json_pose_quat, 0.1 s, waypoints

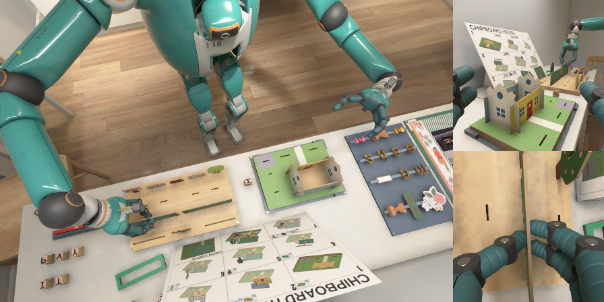R 493 -458 885, 19 30 -93, 95 -28 10, 0, tips 0 -8 145, 12 7 146, -12 6 146. L 552 200 949, 25 -95 18, -97 -26 -4, 105, tips 0 61 146, 12 -61 146, -12 -60 146. Base. Camera 651 -266 1524, -33 15 -93, 49 87 -3
{"right": {"position": [0.493, -0.458, 0.885], "rotation": [0.065, -0.783, -0.595, -0.169], "gripper": 0.000, "thumb": [0.000, -0.008, 0.145], "index": [0.012, 0.007, 0.146], "middle": [-0.012, 0.006, 0.146]}, "left": {"position": [0.552, 0.200, 0.949], "rotation": [0.458, 0.496, -0.402, 0.619], "gripper": 0.105, "thumb": [0.000, 0.061, 0.146], "index": [0.012, -0.061, 0.146], "middle": [-0.012, -0.060, 0.146]}, "base": [0.000, 0.000, 0.000]}

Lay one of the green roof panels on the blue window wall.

{"right": {"position": [0.493, -0.458, 0.899], "thumb": [0.000, 0.008, 0.136], "index": [0.012, -0.004, 0.140], "middle": [-0.012, -0.006, 0.140]}, "left": {"position": [0.551, 0.200, 0.949], "rotation": [0.457, 0.497, -0.405, 0.617], "middle": [-0.012, -0.061, 0.146]}}
